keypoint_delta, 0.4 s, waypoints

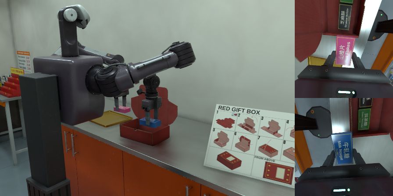R 14 458 1373, -1 100 0, 63 1 77, 55. L -174 457 1655, 0 100 0, -63 0 -78, 52. Base. Camera 620, -1 24 97, 100 2 0

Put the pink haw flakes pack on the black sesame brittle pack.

R499544638503500506496499500 L591544437502500505497499498 B500500500
